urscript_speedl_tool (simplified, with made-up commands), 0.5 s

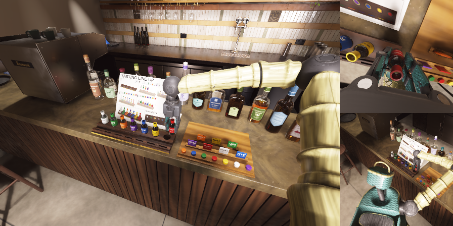R 14 511 579, 1 100 -1, 95 -1 -32, 35. Base. Head -16 36. Camera 615, 0 59 81, 100 0 0

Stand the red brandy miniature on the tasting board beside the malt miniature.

speedl(in_tool([-0.024, -0.044, 0.029, 0.01, 0.01, 0.00]), a=5)
rq_move(200)
set_base([0.000, 0.000, 0.000])
set_head([0.00, 0.00])
